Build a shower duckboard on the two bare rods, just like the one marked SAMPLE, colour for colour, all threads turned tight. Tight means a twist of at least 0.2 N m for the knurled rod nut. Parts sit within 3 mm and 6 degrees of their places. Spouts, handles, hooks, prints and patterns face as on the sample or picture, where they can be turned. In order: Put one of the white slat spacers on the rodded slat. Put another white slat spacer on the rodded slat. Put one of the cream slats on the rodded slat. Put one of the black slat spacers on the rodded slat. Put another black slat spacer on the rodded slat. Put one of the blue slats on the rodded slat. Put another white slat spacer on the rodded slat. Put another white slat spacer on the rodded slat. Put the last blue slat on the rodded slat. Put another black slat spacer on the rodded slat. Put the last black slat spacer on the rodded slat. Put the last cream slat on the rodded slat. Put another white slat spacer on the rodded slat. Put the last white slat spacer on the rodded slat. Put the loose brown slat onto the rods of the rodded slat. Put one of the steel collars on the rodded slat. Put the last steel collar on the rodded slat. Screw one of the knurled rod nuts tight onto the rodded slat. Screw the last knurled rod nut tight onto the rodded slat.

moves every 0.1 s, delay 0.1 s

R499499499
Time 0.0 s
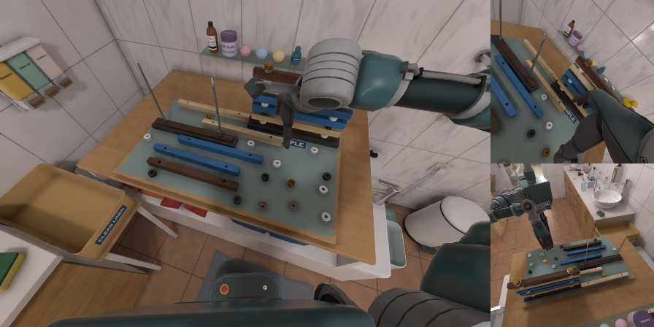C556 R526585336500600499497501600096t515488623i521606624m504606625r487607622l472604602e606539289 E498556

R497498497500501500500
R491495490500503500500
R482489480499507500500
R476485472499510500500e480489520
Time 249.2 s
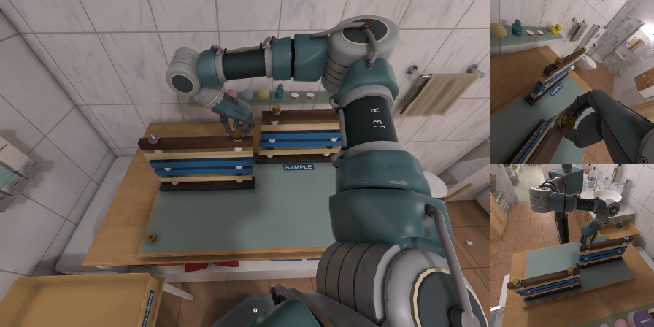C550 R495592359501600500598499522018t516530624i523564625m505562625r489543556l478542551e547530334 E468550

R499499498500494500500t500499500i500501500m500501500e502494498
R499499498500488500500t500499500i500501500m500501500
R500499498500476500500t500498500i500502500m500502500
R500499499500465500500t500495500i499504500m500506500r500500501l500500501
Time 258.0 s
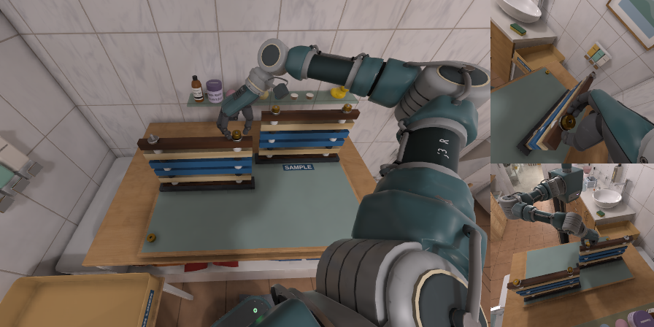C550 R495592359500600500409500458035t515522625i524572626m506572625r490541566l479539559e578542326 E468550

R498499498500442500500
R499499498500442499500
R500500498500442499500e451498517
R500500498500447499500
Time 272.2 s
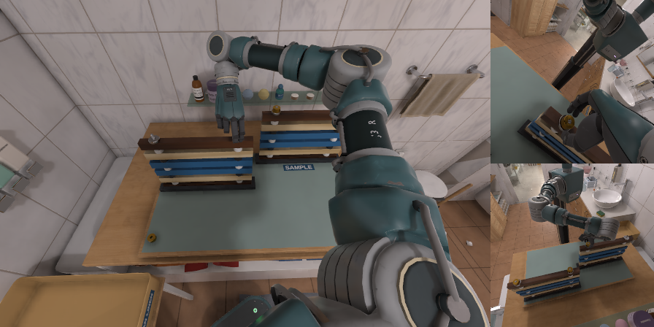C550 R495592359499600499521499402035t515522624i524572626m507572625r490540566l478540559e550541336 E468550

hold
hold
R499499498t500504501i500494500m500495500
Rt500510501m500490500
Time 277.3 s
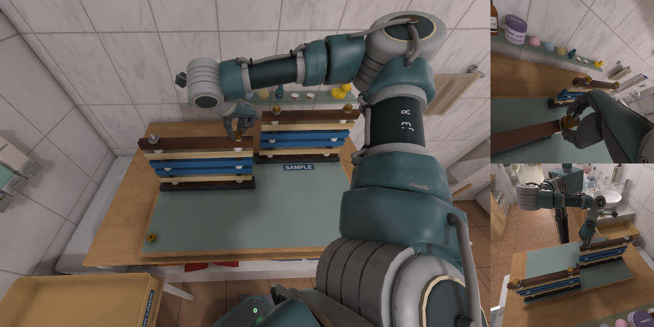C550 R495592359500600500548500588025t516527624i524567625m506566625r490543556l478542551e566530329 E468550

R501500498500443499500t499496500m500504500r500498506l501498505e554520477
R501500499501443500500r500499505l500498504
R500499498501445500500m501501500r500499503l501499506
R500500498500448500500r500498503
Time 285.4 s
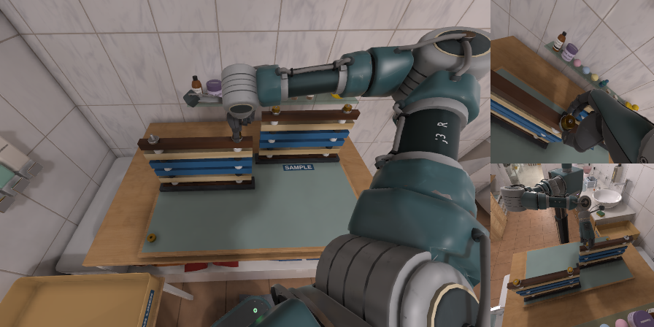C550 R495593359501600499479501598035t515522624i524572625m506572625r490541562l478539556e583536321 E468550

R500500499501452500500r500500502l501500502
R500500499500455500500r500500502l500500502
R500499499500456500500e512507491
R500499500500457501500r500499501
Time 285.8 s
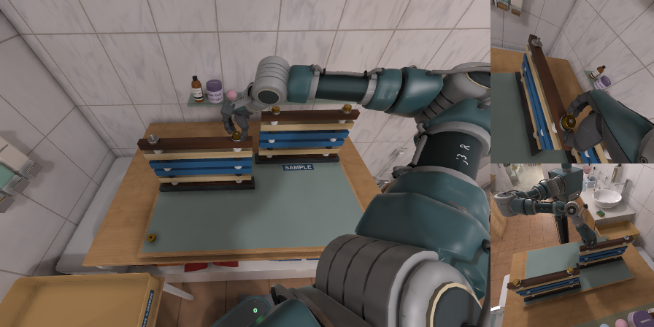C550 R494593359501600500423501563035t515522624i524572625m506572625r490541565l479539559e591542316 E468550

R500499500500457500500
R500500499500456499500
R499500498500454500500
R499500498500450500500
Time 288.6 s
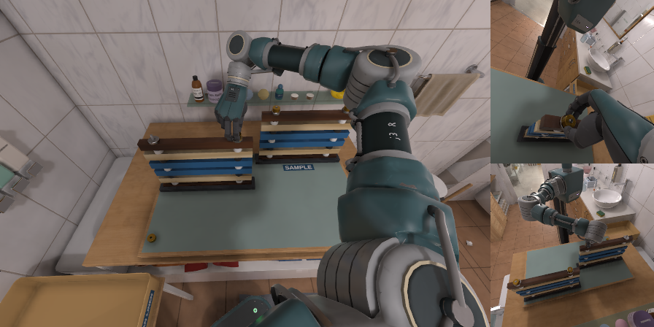C550 R495593359500600500449500414017t514532623i524564625m506564624r490540560l479539554e566540331 E468550

R500499498500556500500r500501498l500501498
R500499498500556501500e544503475
R500499498501556501500t508530487i497485495m499485493r500501498l500501498
R499498498501552501500t509532485i497484494m499483492
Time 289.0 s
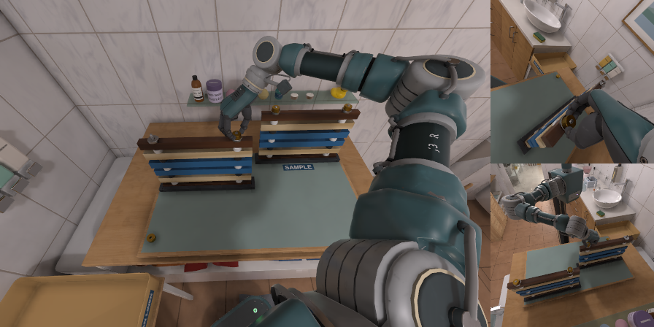C550 R495593359500600500403500476016t511532623i524563625m506564624r490541557l479540552e583541321 E468550

R499498498500548501500t510531486m499484493r499501499l500501499
R499498498500545501500i497485494
R499498498500544500500t509524491i497488496m499487495r500501499l500501499
R499498498500544500500i497489496r500502499
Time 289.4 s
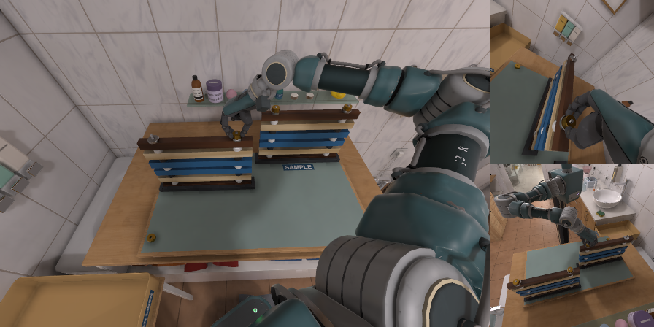C550 R494593359500600500408500539016t512532623i525563625m506564624r490542556l478541551e591543316 E468550

R499498498500545500500t510526489i496487495m500487494
R499499498500546501500t510529488i496485495m500486494e492501507
R499499499500549500500l500500501e483501515
R499499499500554500500t511529487i497484494m500485493
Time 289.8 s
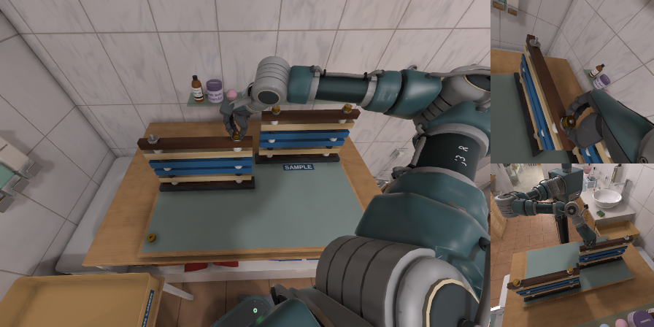C550 R495593359500600500449500586016t511533623i524564625m505564625r490543555l478542550e588543319 E468550

R499499499500551500500
R498498498501541500500t513528488m500487494
R498498498500527500500t516528488
R498498498500513500500
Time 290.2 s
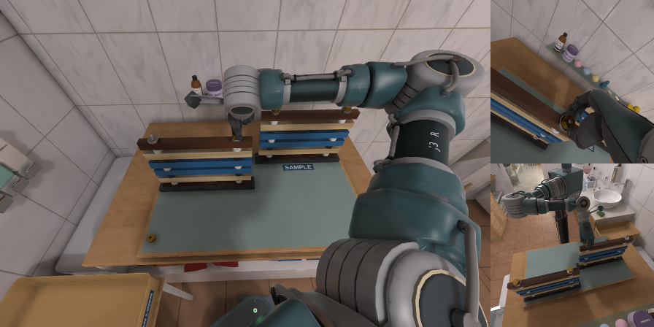C550 R495593359500600501504499600014t507533622i525563625m506562624r490543556l478542551e576539326 E468550

Rt519527488m500489495
Rt520526489
hold
Rt511513497i498492498m500495498
R496498499t499500500i500499500m499500500
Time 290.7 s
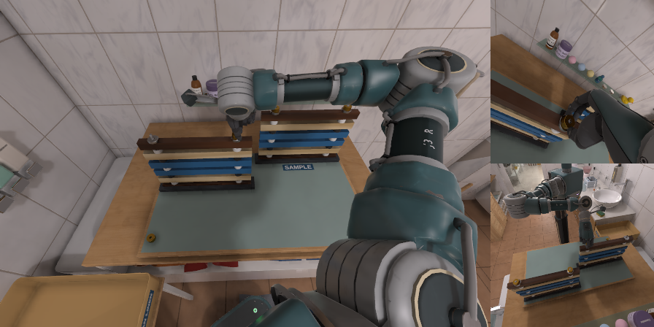C550 R495593359500600501507499600014t508533622i525563625m506562624r490543556l478542551e575539326 E468550

R496498499499497500500t500499500i500501500m500501500
R496499498499491500500t501499500i500502500m500502500
R498499498500488500500t502499500i500503500m500502500
R499499498500489500500t502499500i500503500m500502500
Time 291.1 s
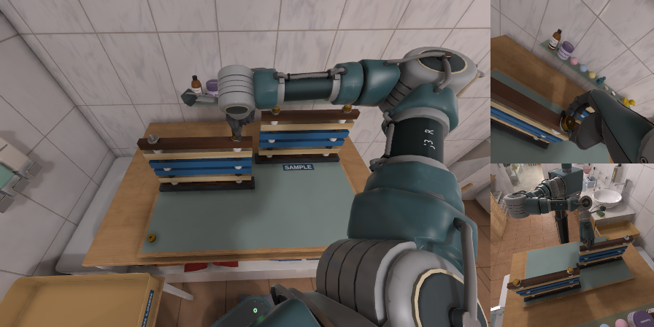C550 R494593359500600500500500600019t505530623i525565625m506565625r490543556l478542551e577540326 E468550

R499499498500487499500t506492501i499507500m500507500r500498504l501498502
R499500498500480499500t509491501i499505500m501508500r500499503l500499503
R500500498500480500500t509492501m501505500r500498507l501498505e517505489
Rt504498501m500500501r500499504l500500504
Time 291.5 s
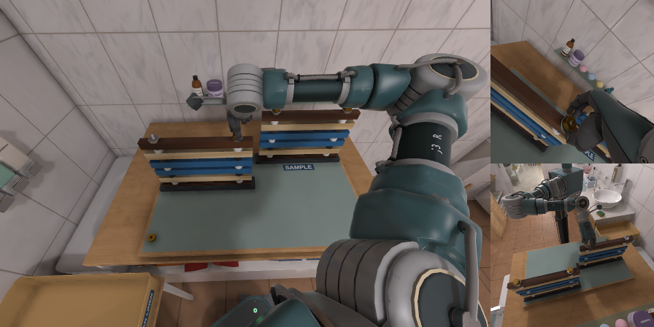C550 R494593359501600501477499597034t512522624i524571625m506573625r490542559l478541553e583542323 E468550

R501499498500496500500r500500504
R499500498500499500500r500500502l500500502
Ri500501500r500500502
Rr500500502
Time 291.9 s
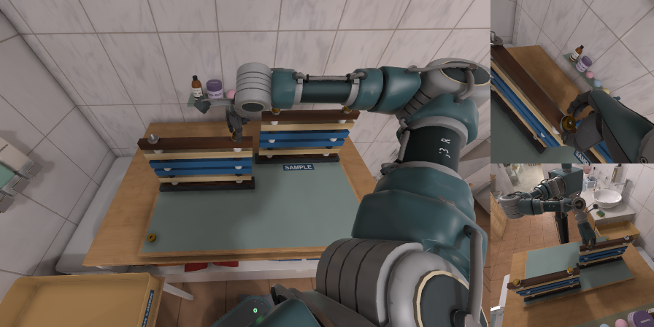C550 R494593359500600501471500596035t515521625i524571625m506572626r490541564l478540557e583542322 E468550

Rt500506500i500496501m500494500r500499502l501499502
hold
Rt500505500i500495500m500494500
Rt500505500i499493500m500494500
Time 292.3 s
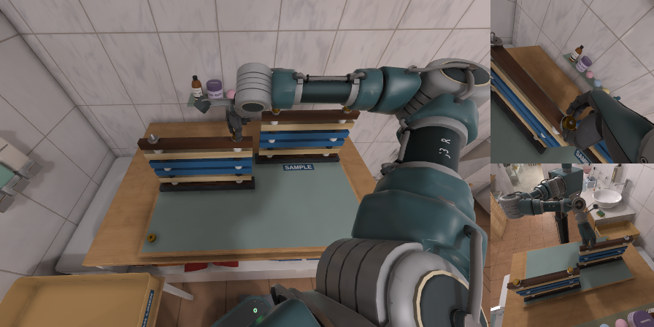C550 R494593359500600501471500596025t515527625i524567626m506566626r490540566l479539560e583542322 E468550

Rt500505500i500493500m500494500
Rt500500499i500493500m500500499
Rt500502499i500497499m500497498
R500500498t501517495i498492497m500490496r500500499l500500499
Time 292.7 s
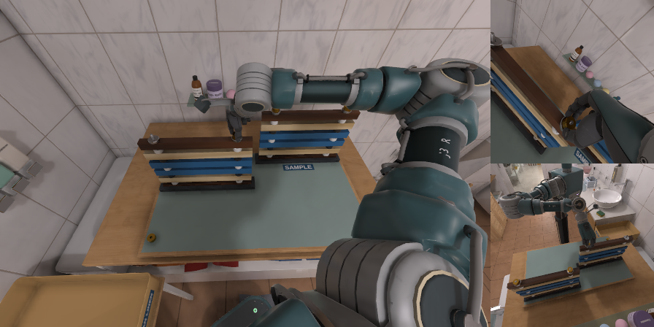C550 R494593359500600501471499596021t515527624i524562626m506564625r490540566l479539560e583542322 E468550

Rt503529490i497487495m499485494r500500497l501500497
Rt503531489i498486495m499485494
R500499498500511500500r500500497l501501497
R500500498499531500500t502528489i498485495r500500497
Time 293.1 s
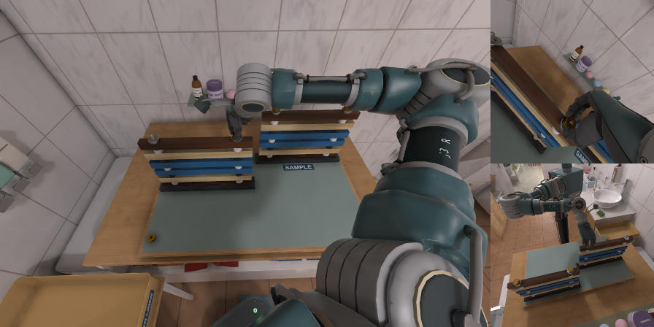C550 R494593359500600500476500597016t516530624i525561626m506563626r490540563l479539556e582541322 E468550

R499500498499546500500t503530488i496484494m500483493r500500497l500500498e461486521
R499500499500551500500i496486494m500482492r500500497l500500498
R501500498500541500500t509533485i497486494m499479490r500500497l500500498
R502500498500522500500t513537482i497487494m497477488l500501498
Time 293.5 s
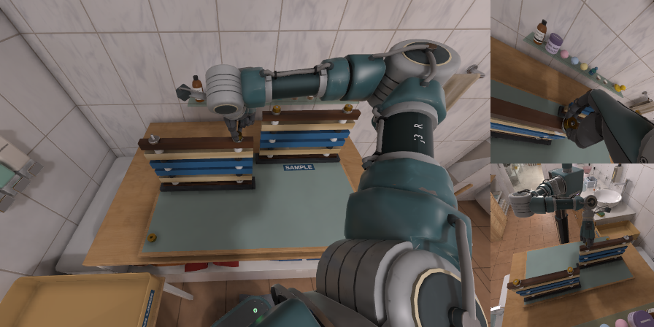C550 R494593359500600500537500593014t507531624i524556624m509565626r490540559l479540554e568537330 E468550

R502499498500507500500t516539481i497487494m496475488r500501498l500501498
hold
Rt517539481r500501498l500501499
Rt509521493i499493497m500487495r500500499
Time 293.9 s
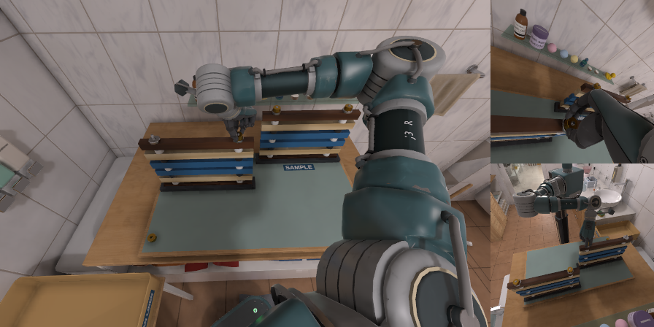C550 R494593359500600500542500591015t508530624i524556624m506565626r490541557l478541551e566536331 E468550

R501499499t499500500i499500500m499500500r500499501l500500501
R501499500500497500500t499499500i499501500m499501500
R501499499500491500500t500499500i499502500m499501500r500500501e508499496
R501499499500481500500t500500499i500502500m500502500
R500499498500469500500t500499500i500502500m500503500
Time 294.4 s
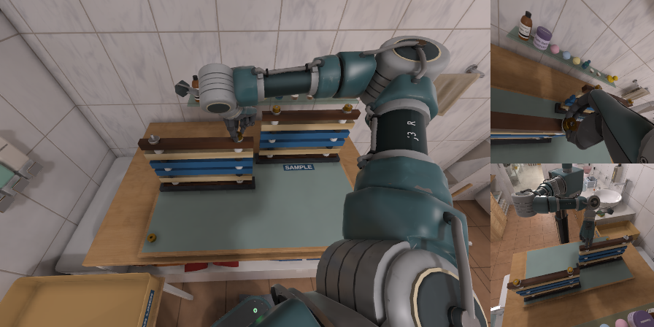C550 R495593359500600500531500595021t507527624i523559625m505567626r491540558l478541553e569536329 E468550

R500499498500462500500t503493499i500510500m500508499r500500502l500500502
R500499498501463500500t506492500i500513500m501506499r500500504
R499499498501466500500t506495500i500512500m501502499r500499504l501498503e530508483
R498499498501468500500t504500501i500504501m501499500l501498503
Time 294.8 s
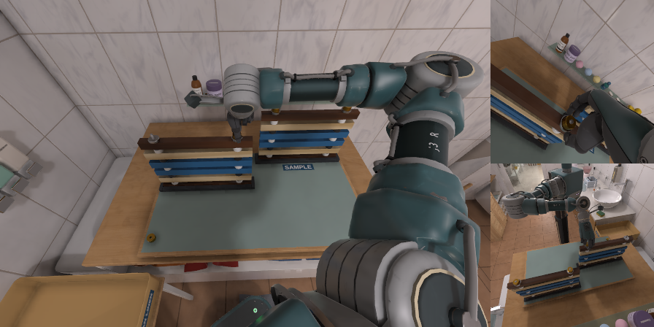C550 R494593359501600500482500598038t513520624i523572625m506573625r491540562l478540555e580541324 E468550

R499499498501469500500r500500502l500500503
R500499498500471500500i500498500r500500502l500500503
R500499499500478501500
R500499499501488501500r500500502
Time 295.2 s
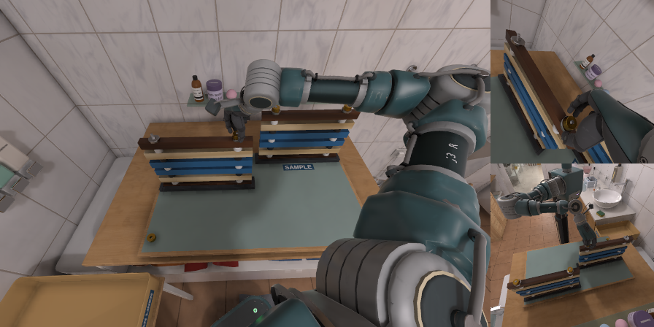C550 R494593359500600500446500584035t514521624i523572625m506572625r491539564l479539559e588544319 E468550

Rl500500501
hold
hold
Rt501505500i500496500m500495500
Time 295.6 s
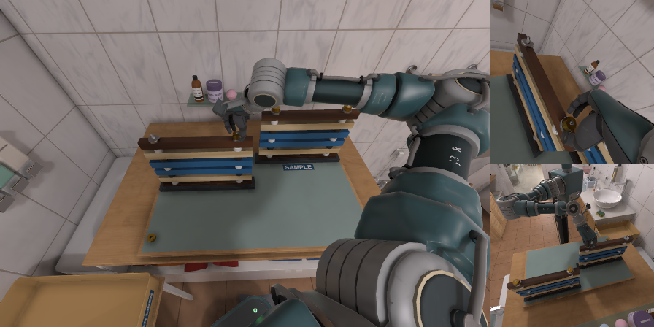C550 R494593359500600501443499582035t514521625i523572625m506572625r491540566l478539560e589544318 E468550

hold
Rt500505500i500496500m500495500
Rt500505500i500496500m500495500
Rt500505500i500496500m500495500
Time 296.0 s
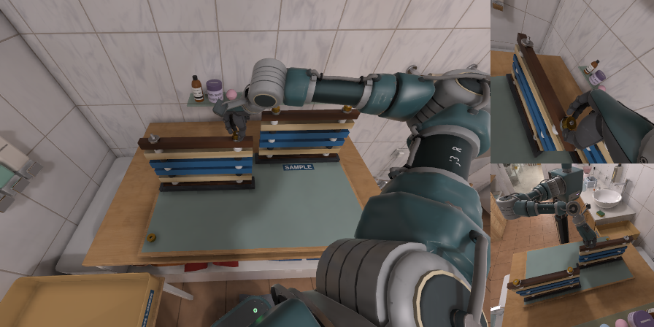C550 R494593359500600501443499582024t515527625i523567625m506566626r491540566l478539560e589544318 E468550

Rt500502500i500496500m500495500
Rt500500499i500496500m500500499
Ri500496500
Ri500496500
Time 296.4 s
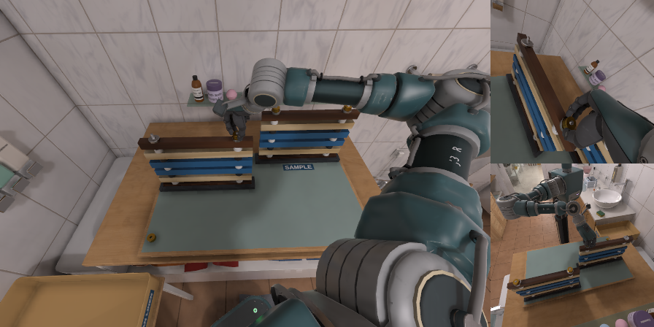C550 R494593359500600501443499582021t515527624i524561625m506565625r491540566l478539560e589544318 E468550

Rt500501500i500501500
Rt501513497i499496498m500494498r499501499l500500499
Rt502520495i499492497m500491497r500500497l501500497
R499499498499511500500t502522493i499489497m500489496r500500497
R499499498499530500500t503525491i498488496m499487495r500500497l501501497
R498499498500545500500t503528489i497486495m499485493r500500497e472485519
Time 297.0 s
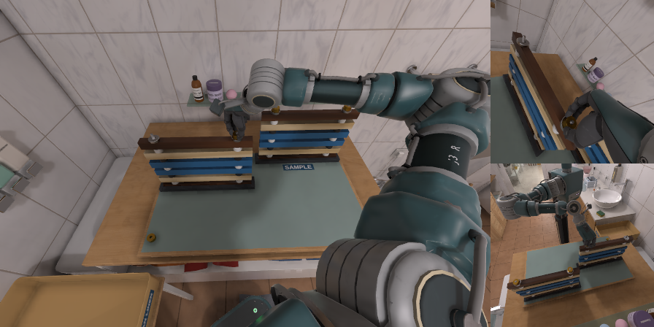C550 R494593359500600500459500591017t513530624i524560625m507565625r490540562l479539556e586543320 E468550

R499500498500552500500t507531487i497486494m499482492r500500497l500500498
R500499498500542500500t511534484i497485493m499480490r500500497l500500498
R501499499500523500500t516536483m498478489l500500498
Rt518535483r500501498l500501498
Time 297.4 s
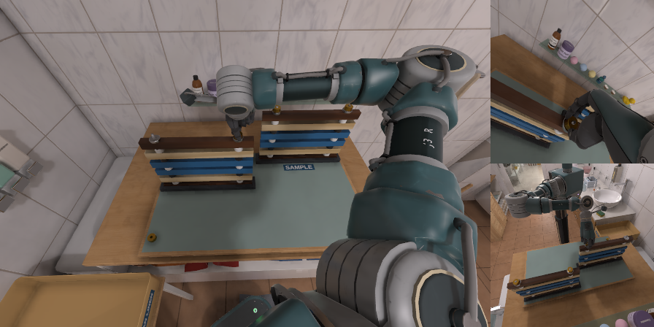C550 R494593358500600500512500599013t505532622i524556624m506566625r490540559l479540554e575538327 E468550

R502498498t519535483l500501498
hold
Rt511518494i498493497m501488495
R501498500500500499500t499500500i500499500m501500500r500499501l500499501
R501498500500497499500t500499500i500501500m500501500
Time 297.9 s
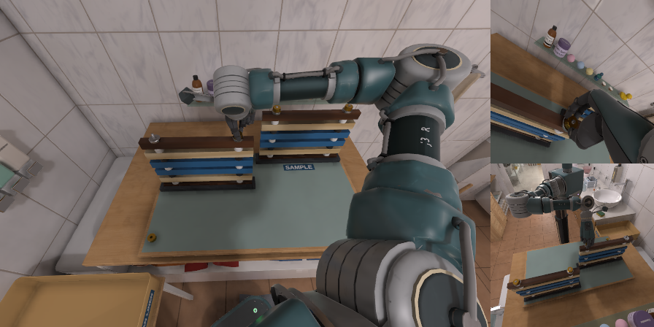C550 R494593359500600500512500599015t505532623i525557624m504566625r491540558l478541552e574538327 E468550

R501498499500491500500t500499500i499501500m500501500
R502499499500482500500t501499500i499502500m500502500
R502499499500472500500t501498500i500502500m500502500
R501499498500467500500t504491501i500510500m500507500r500500502l500500502e526509484
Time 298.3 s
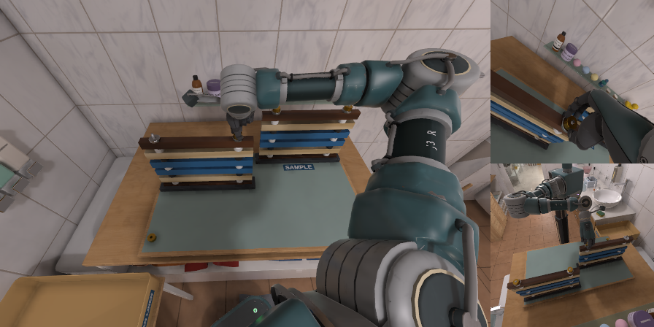C550 R495593359501600500489500599020t505529623i525561624m504569626r491540559l478540553e580540324 E468550

R501499498501468500500t507491501i500513500m501505500r500500503l500500503
R499499498501476500500t507494501i499512501m502502500
R498499498500487501500t505499501i499504501m502499500r500500502
R498499499500496501500i499499501r500500502l500500502
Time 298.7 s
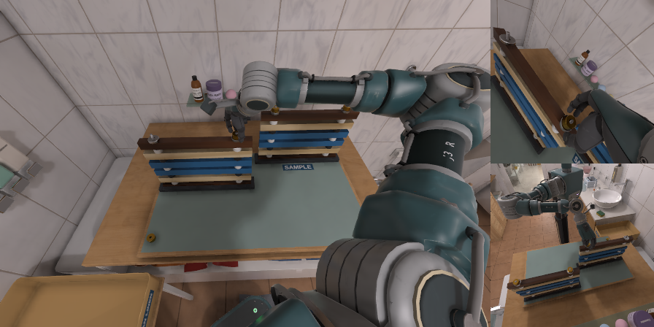C550 R494593359500600500457500590037t513521624i524574625m506573626r491540562l478540556e586543320 E468550

Rt502501500
Rr499501504l501499503
Rt501505500i500494500m500495500
Ri500494500
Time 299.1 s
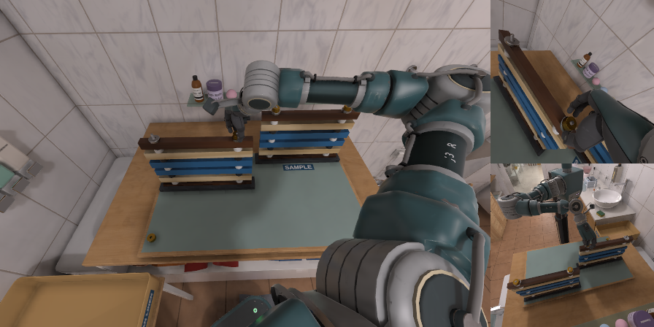C550 R494593359500600500457500590032t515523624i524570626m506571626r490540566l479539559e586543320 E468550

Ri500493500m500495500
Rt500504500i500493500m500495500
Rt500504500i500493500m500495500
Rt500504500i500493500m500494500
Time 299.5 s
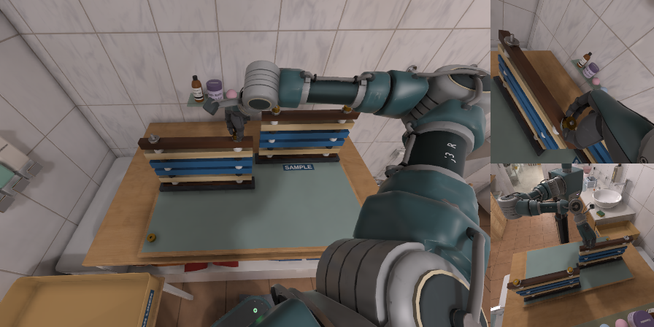C550 R494593359500600500457500590020t515528625i524561626m506565626r490540566l479539559e586543320 E468550

Rt500501499i500497499m500498499
Rt501516495i498492497m500492496r500500499l500500499
Rt503531488i497486494m500486493r500500497l500500498
Rt505540481i496481491m499481490l501500497
R500499498500511500500t505538482r500500497
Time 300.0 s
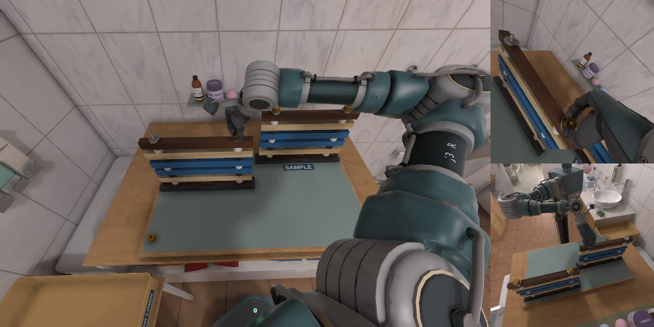C550 R494593359500600500457500590016t515530624i524559625m507564625r490540564l479539558e586543320 E468550

R499499498500530500500t505538482i496480491m499480490r500500497l501501497
R500499498500546499500m499479490r500500497e465484521
R501500499500552499500t510538482i498481492r500500497l500500498
R503499499500543500500t515538482m498477489r500501497l500500498
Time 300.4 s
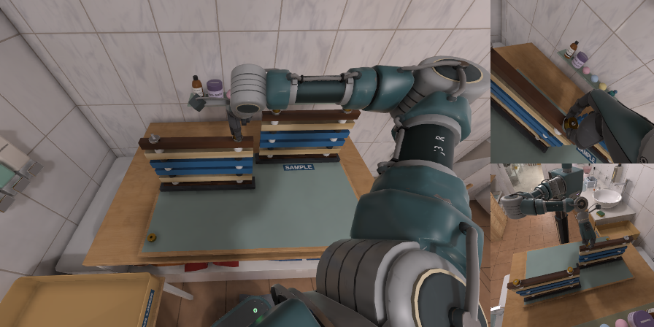C550 R494593358500600500499500600015t504531623i520557625m506566626r490540561l479540555e575538327 E468550

R504499498500524500500t519538482i500484493l500500498
hold
Rt520539481i499486494m497476488r500501498l500501499
Rt521539481l500501499
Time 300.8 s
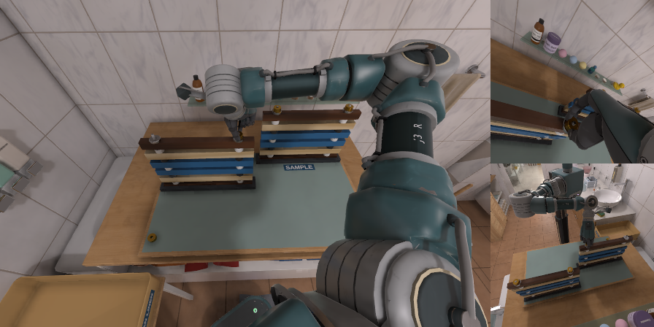C550 R494593358500600500527500596014t505531623i523555624m509565625r490541558l479540552e571537329 E468550

Rt511521494i498493497m498487495r500500499
Rt497499500i497499499m503499500r500499501l500499501
Rt497498500i497500499m503501500l500499501
Rt498498500i498500500m502501500r500500501
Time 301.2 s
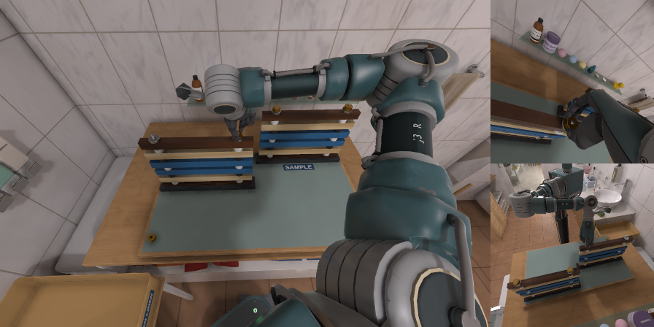C550 R494593359500600500528500596016t505530623i524556625m508566626r490541558l478540552e570537329 E468550

Rt500498500i499501500m501502500
Rt500498500i499502500m501502500
Rt505493500i499512500m500508499r500500502l501500502
Rt507492501i499518500m498508499r500499504l501499504
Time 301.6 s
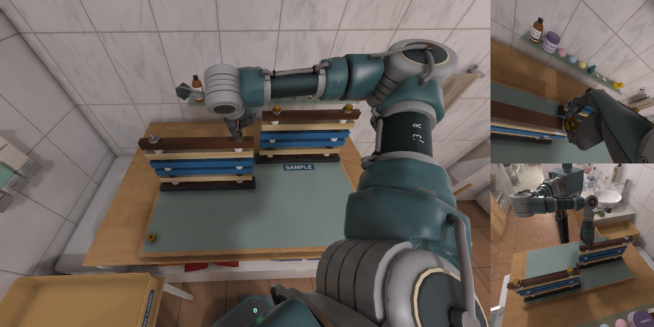C550 R494593359500600500528500596022t504527623i523559625m509569626r490541558l478540553e570537329 E468550

Rt508494501i500516500m498504500l500500503
Rt505498501i501506500m498499500r500499503l500500502
Rt503500500i501499500r500500502l500500502
Rt502500500r500500502l501499502
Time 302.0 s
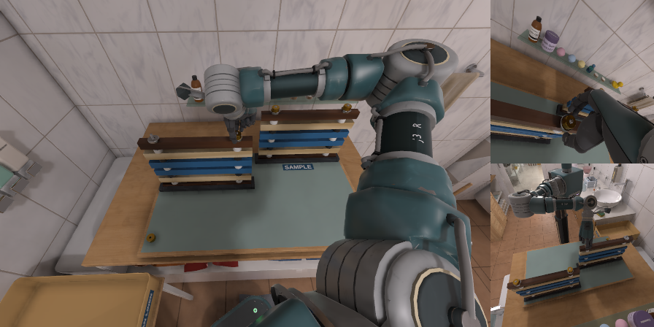C550 R494593359500600500528500596040t513520624i523576625m507574625r490540563l478539556e569537329 E468550

R497492496500499500500r500500502l500500502
R493478492500497500500t501500500r500500502l500500502e497490499
R483477483500492500500e492486500
R470491471500487500500e483488504
